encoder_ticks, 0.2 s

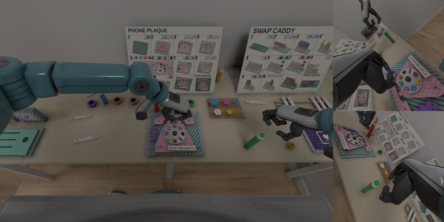R joints -39 68 29 131 68 -50 -2, 343 -352 937, 0 0 -100, 87 50 0, 13, tips 18 27 106, 18 66 108, 6 44 74. L joints 80 23 -98 99 81 -42 -12, 399 -38 908, 0 0 -100, -3 100 0, 3, tips 18 -33 106, 18 -58 108, 6 -44 63. Torso joints 345. Base. Head 0 57. Camera 125 0 1388, 54 0 -84, 0 -100 0
1605,2822,2377,3540,2822,1476,2025,13,18,27,106,18,66,108,6,44,74,2960,2305,933,3180,2967,1568,1906,3,18,-33,106,18,-58,108,6,-44,63,345,0,0,2048,2048,2699

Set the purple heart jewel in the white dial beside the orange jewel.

1605,2822,2378,3540,2822,1476,2024,13,17,27,106,18,67,108,6,44,75,2921,2295,923,3208,2753,1571,2176,0,18,-38,104,19,-52,105,6,-44,63,345,0,0,2048,2048,2699
